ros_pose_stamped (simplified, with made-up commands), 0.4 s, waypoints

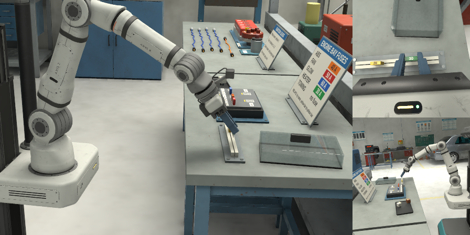R 663 -90 73, 61 8 -79, 13 -99 0, 26. Base. Camera 668 -1501 607, -12 93 -34, 99 14 3
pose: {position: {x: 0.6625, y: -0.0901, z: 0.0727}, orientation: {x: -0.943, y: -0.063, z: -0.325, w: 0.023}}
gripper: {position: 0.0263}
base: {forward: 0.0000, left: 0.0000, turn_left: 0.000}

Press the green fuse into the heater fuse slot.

pose: {position: {x: 0.6584, y: -0.0285, z: 0.1172}, orientation: {x: -0.943, y: -0.064, z: -0.325, w: 0.023}}
gripper: {position: 0.0003}
